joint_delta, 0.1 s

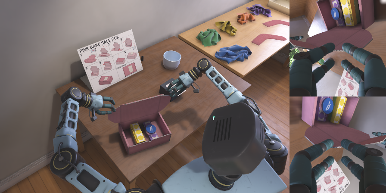R joints 66 33 -49 54 105 -86 -95, 609 -171 242, 3 75 -66, -31 63 71, 12, tips 18 -15 131, 19 13 130, -19 15 131, -19 -15 131. L joints 74 38 -69 57 120 -77 -96, 607 159 243, 4 -75 -66, 31 64 -70, 12, tips 18 15 131, 19 -13 130, -19 -15 131, -19 14 131. Torso joints 734. Base. Camera -85 322 1093, 61 -30 -73, -37 -93 7

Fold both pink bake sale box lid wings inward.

R574443463410430427212501t500500500i500501500m500500500r500500500 L554431485412420409233502t500500500i500499500m500500499r500500500 B500500500
